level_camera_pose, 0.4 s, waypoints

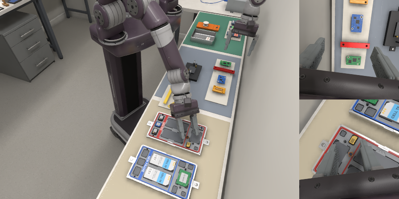R 146 650 418, 19 74 -64, -96 0 -29, 44. L 406 537 799, -11 97 -23, -88 2 48, 94. Camera 1550, 0 74 67, 100 0 0
R537663354519574436404500471044 L602634450489597477412502548094

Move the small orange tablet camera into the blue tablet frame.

R537663355520574436404500470016
